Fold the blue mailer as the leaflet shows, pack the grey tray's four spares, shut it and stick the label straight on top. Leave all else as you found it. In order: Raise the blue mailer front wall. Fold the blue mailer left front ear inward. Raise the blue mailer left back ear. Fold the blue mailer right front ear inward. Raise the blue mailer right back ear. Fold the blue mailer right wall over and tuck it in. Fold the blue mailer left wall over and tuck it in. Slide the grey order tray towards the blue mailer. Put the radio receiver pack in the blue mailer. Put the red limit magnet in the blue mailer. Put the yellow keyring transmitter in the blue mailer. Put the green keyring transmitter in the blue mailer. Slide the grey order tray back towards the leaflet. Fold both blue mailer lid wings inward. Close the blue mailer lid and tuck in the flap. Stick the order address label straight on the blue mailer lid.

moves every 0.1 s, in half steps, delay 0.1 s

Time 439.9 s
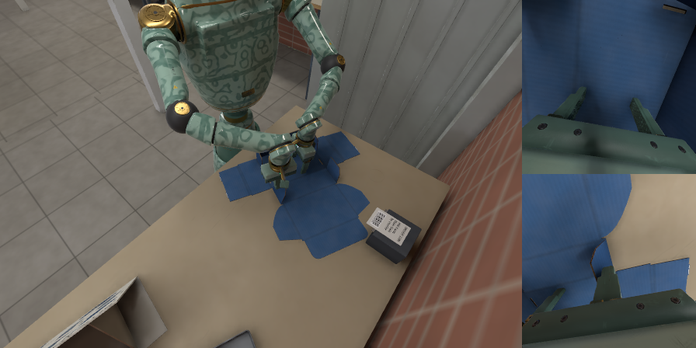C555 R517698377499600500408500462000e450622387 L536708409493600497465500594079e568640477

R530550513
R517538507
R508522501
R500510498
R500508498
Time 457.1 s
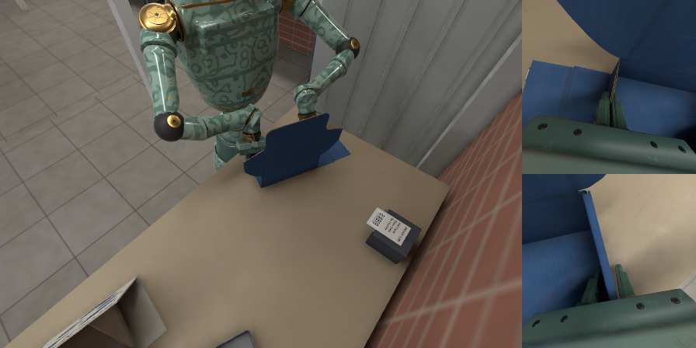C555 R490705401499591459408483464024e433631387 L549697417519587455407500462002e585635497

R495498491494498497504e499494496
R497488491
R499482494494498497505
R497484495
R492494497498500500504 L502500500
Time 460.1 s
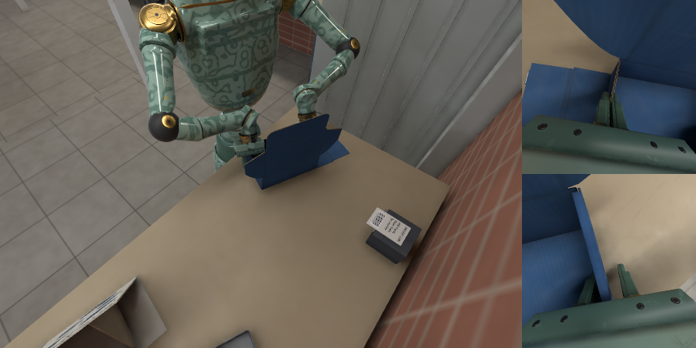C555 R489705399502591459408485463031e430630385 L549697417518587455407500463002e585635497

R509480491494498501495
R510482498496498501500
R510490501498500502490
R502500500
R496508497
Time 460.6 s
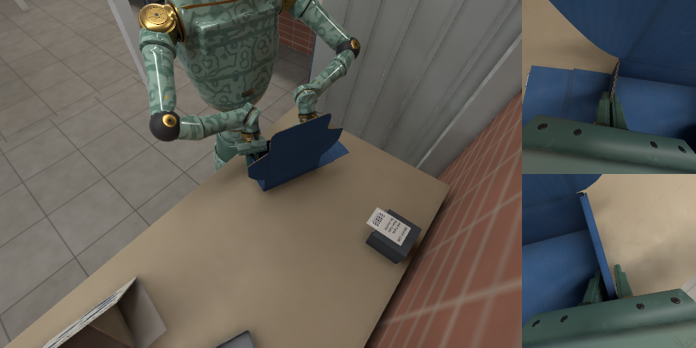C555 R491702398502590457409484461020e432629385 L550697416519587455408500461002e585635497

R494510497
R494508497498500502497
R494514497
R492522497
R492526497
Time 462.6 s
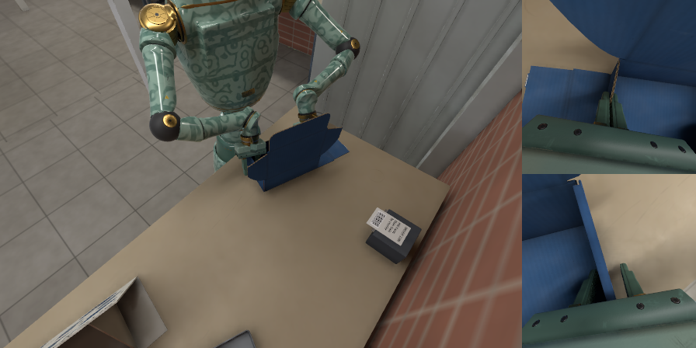C555 R490706398501591459410483460040e431630385 L550697417519587455408501462002e585635497

R513484482502492498496
R518474485517492496500
R516470498533496499510
R513474508545498499500
R511478508547498499500
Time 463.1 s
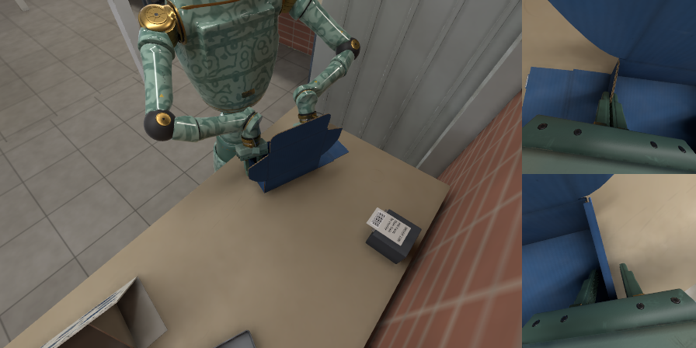C555 R493701396503597475412491454046e427624382 L550697416519587455408500462002e585635497

R508486503531500498500
hold
hold
hold
R499500494493498495500
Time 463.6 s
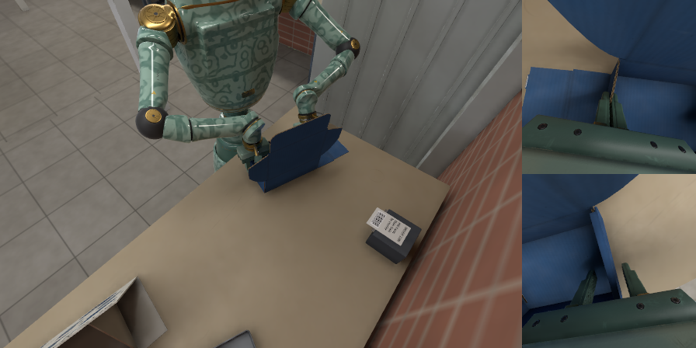C555 R494698397504600492412500453046e426622381 L550697417519587455408500462002e585635497

R498500488485498492483
R498500488485498492500
R499498490489498494472 L500500500500500500528
hold
R500500498496500497487 L500502500
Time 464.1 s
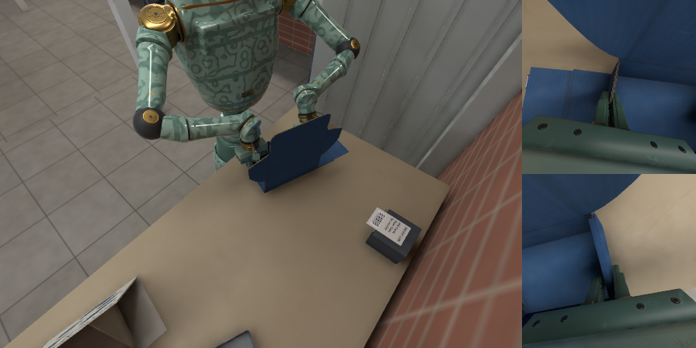C555 R494698394509598483412500452013e423623381 L550697416519587455408500462020e585635497

R500502500
R500504500 L497494506
R500506500 L493462521
R500506500 L492432539502500500500
R500506500498500500500 L508432552508498503500
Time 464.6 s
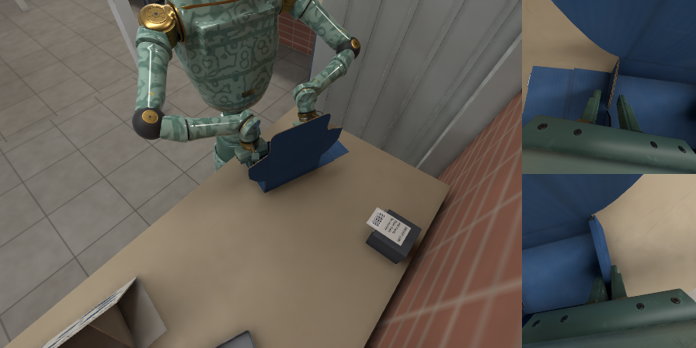C555 R494698394510598483413501452009e423623381 L549693419519587455408500462030e587633499

L532450557515496506486
L556478557523494511500
L573502555526494514475
L580524548526494514500
L581540542528494512500
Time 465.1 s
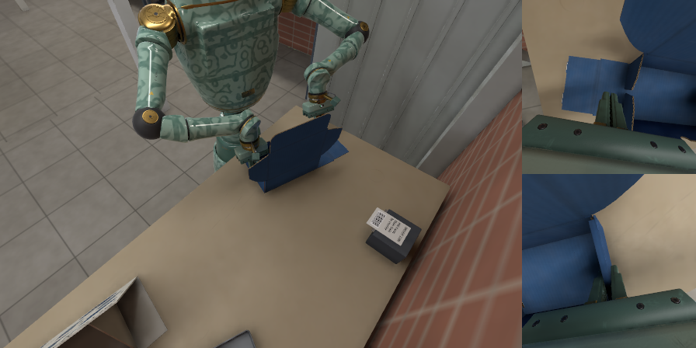C555 R494698394510598483413500452009e423623381 L561685434513595470409499458000e595623512

L579552538528492512500
L580556536527492512500
L574556533525494512500
L564556530523496511500
L543552521515496506500
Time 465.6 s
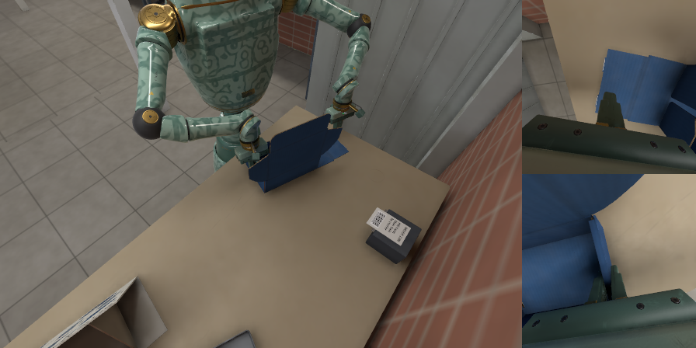C555 R494698394510598483413500451009e423623381 L580698443504600492412500453000e596622515

L523546509508498503500
L508534503
L502524500
L500512500
hold
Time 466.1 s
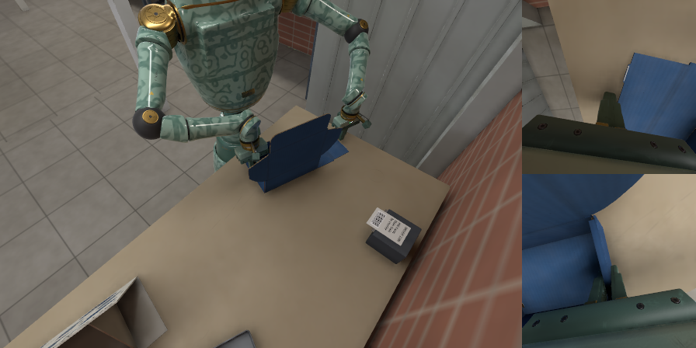C555 R494698394510598483413500451009e423623381 L586709445500600500412500452000e594626513

hold
L500504500
L498502500
L496502497
L493502495
L489502492
L487502492
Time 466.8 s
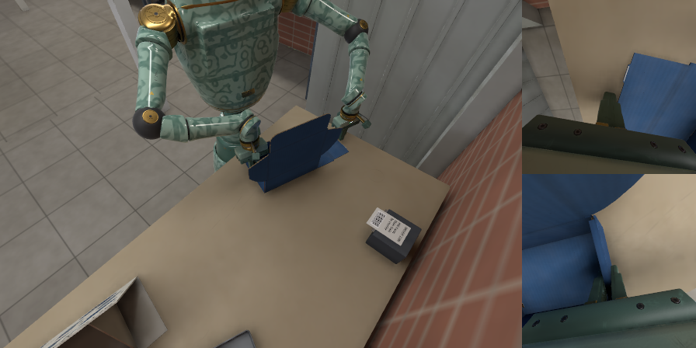C555 R494698394510598483413500451009e423623381 L586709445500600500412500452000e594626513

L485502492
L487502492
L491500495
L491496495
L489480494
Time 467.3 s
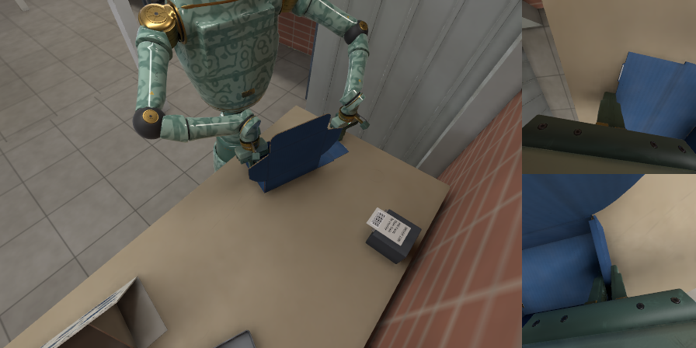C555 R494698394510598482413500451009e423623381 L584709444501600500412501452000e593626511

L487462492
L483454491
L477456489
L472458486
L468462483
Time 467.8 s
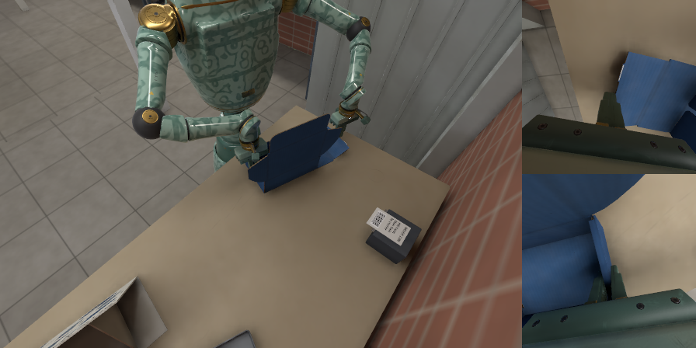C555 R494698394510598482413500452009e423623381 L582699443501600500412501452000e595622511

L464468481
L461474480
L459482480
L463494480
L466508481
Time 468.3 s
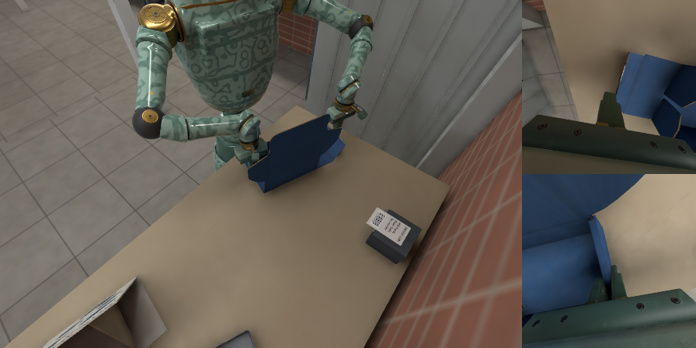C555 R494698394510598482413500452009e423623381 L575692439501600500412501452000e595620507

L470516483
L472522486
L474520486
L470494483500500500500
L466468483497500504500
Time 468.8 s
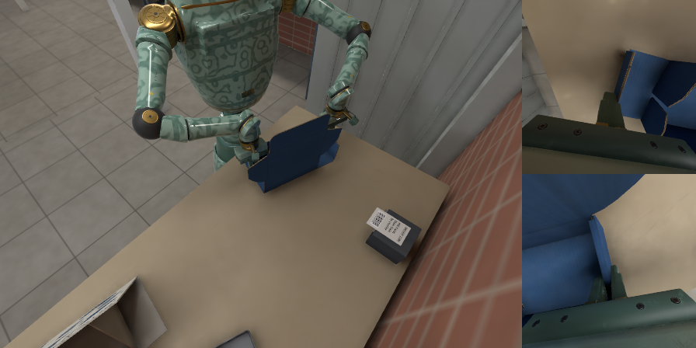C555 R494698394510598482413500452009e423623381 L567695435500600500412500452000e593624502

L466466483486500526500
L475478488475500549540
L483492491468500554540
L481502489469500548540
L478508487471500542527
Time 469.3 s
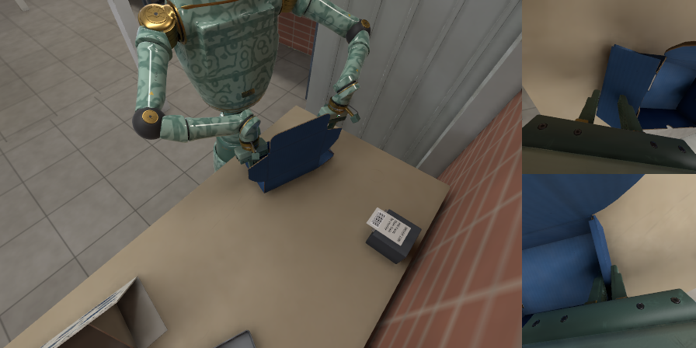C555 R494698394510598482413500451009e423623381 L560690431470594483418465455054e594625512

L476510484472500538527
L466504481476502527500
L457496477482502515488
L449490474487500504500
L451488475491500495472
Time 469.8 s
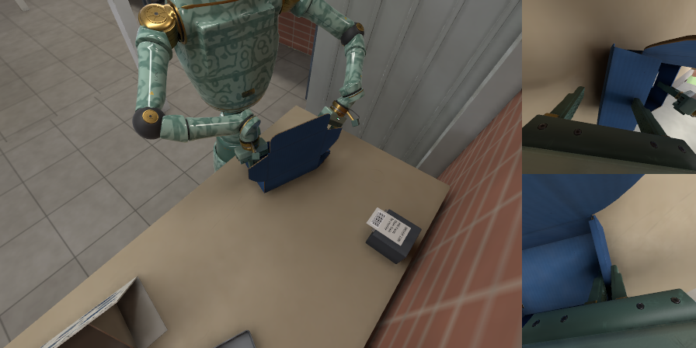C555 R494698394510598482413500451009e423623381 L553691427448578466429438466083e591631516

L453490475496500487500
L455494477501498480500e496498459
L470504485510496473500
L487512494517496466500
L500516500522496463500
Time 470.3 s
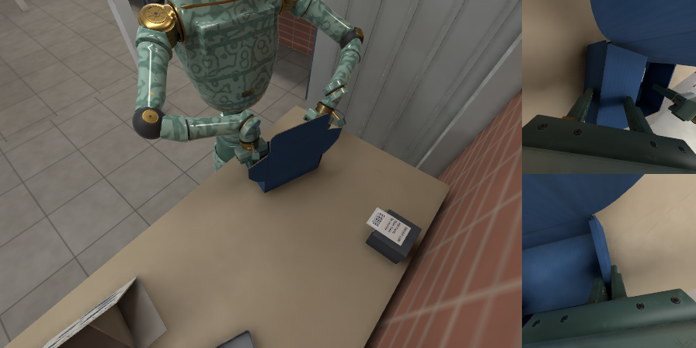C555 R494698394510598482413500451009e423623381 L541689421462586466421451464055e590631505

L504520501522494461495
L506524501522494461500
L508528503520494461490
L513536506517494464500
L519546511513496466483
